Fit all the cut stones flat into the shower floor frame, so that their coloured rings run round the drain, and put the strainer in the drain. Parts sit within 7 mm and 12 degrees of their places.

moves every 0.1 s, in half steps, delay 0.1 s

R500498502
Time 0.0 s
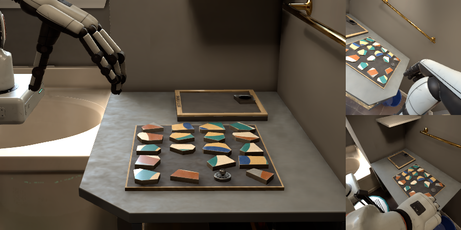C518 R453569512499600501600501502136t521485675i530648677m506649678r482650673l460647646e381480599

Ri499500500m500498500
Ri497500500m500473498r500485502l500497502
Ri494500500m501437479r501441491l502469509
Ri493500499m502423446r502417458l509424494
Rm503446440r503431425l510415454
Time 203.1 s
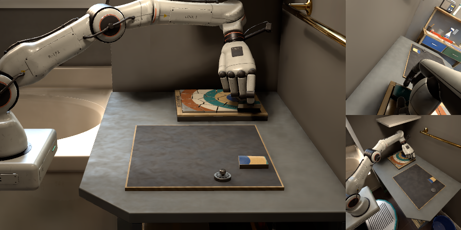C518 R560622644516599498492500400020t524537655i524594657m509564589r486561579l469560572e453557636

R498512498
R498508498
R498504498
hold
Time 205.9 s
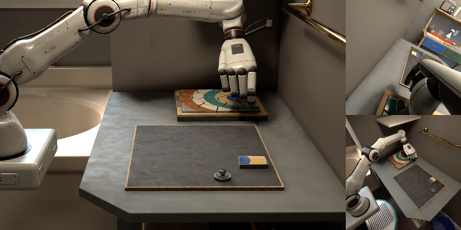C518 R559617630516599499493500400029t523532656i523601657m509562605r486558593l470556584e448546628

R483496378500498500500
R484498376
R484498376
R484498374498500500500
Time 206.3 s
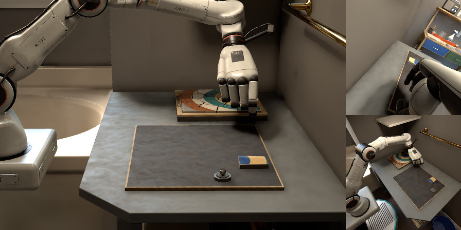C518 R556617604516599499495500400028t523532656i523601657m509562605r486558593l470556584e442535616

R484496376
R484496376498498500500
R484498376
R484498374
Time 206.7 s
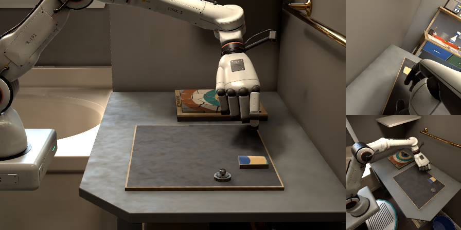C518 R553617577516599500496500400028t523532656i523601657m509562605r486558593l470556584e438529606

R485498378498500500500
R487504396
R488512415498498500500
R491520442
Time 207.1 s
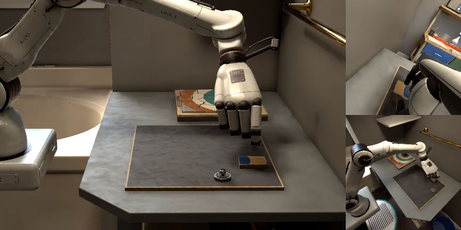C518 R550619554516599500497500400028t523532656i523601657m509562605r486558594l470556584e436528597

R494522465
R498516486
hold
hold
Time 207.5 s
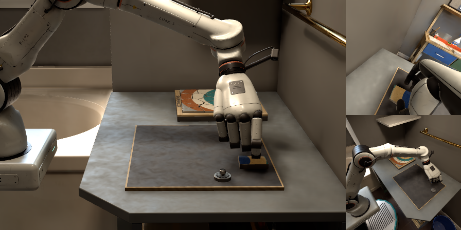C518 R550622549516599500497500400028t523532656i523601657m509562605r486558594l470556584e437529596

hold
hold
R498498500
R498498502
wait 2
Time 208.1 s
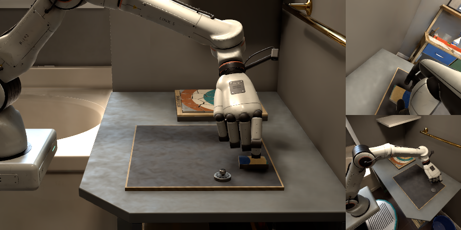C518 R549622549516599499497500400028t523532656i523601657m509562605r486558594l470556584e437529596

hold
R498508500
R498518500
R498524500
R498520500
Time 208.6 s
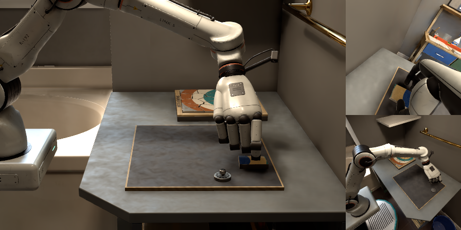C518 R549625549516599499497500400028t523532656i523601657m509562605r486558594l470556584e437529596

R498514500
R498508500
hold
hold
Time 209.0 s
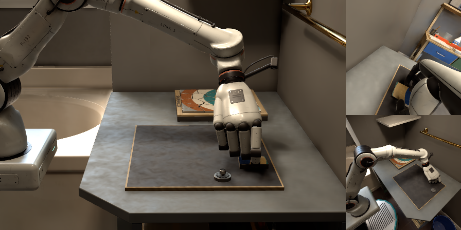C518 R549628549516599499497500400028t523532656i523601657m509562605r486558594l470556584e438530596

hold
Rt501504499i501495500
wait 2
Rt500504499i500497499
Rt501509497i501492497m500500497r500500497l500500497
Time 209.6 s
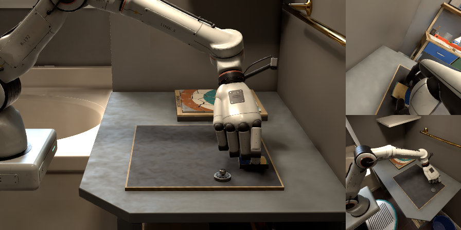C518 R549628549516599499497499400025t523533655i524599657m509562605r486558593l470556584e438530596

Rt501514496i502487495m500499495r500500496l501500496
Rt501516495i502486494r500500496
Rm500500495r500500496l501501496
Rm500500495r500500496
Rr500501496l501501497
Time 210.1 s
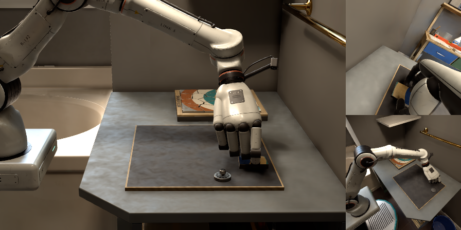C518 R549628549516599499497500400025t524534655i523599657m509561599r486557588l470556579e438530596

Rm500500496r500501496l500501497
R498490500m500500496r500501496l500501497
R498478500
R500462510500496500500m500501497r499501497l500501497
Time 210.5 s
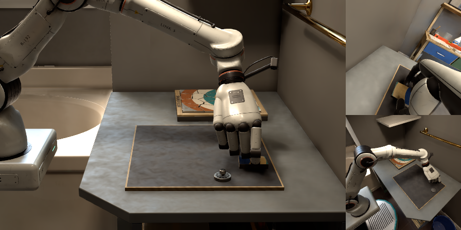C518 R549627549516599499497500400025t523534656i523599657m509561593r486558583l470558575e437529596

R500452526500492500500
R502454551500484500500m500502498r500502498l500501498
R505468580500474500500
R507482605500466500500m500502498r500502498
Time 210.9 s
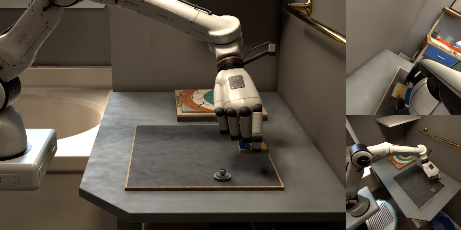C518 R550618557516599501506500400026t523534656i523599657m509563590r486560581l469559573e433525599

R507492621500462500500
R508496627500460500500
R508498627502458500500
R508498625502458498500
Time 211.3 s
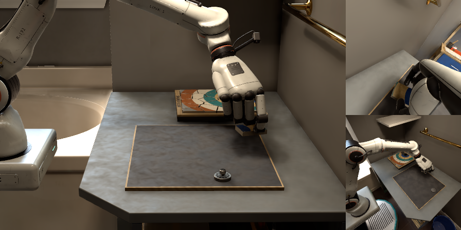C518 R552617584515599504534499406026t523534656i523598657m509564589r486561579l469559572e427522606

R509498629502458498500
R508496627502458500500
R510496627502458500500
R510496627504458499500
